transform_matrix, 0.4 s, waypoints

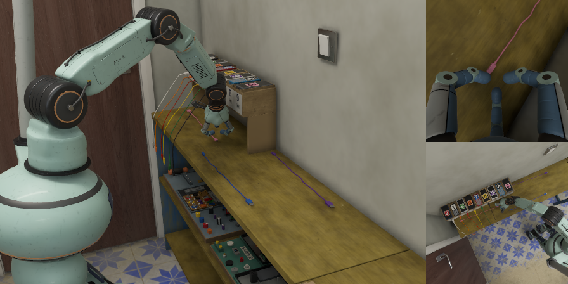R 578 356 805, 21 49 -85, 96 5 27, 24, tips 0 -20 133, 17 10 133, -18 10 133. Base. Camera -148 -1227 1460, 38 85 -37, 90 -43 -5
matrix: -0.176 0.961 0.211 0.578 0.870 0.052 0.490 0.356 0.460 0.270 -0.846 0.805; gripper: 0.024; thumb: 0.000 -0.020 0.133; index: 0.017 0.010 0.133; middle: -0.018 0.010 0.133
base: 0.000 0.000 0.000

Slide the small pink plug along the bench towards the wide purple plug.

matrix: -0.172 0.960 0.221 0.582 0.874 0.045 0.484 0.380 0.455 0.276 -0.847 0.766
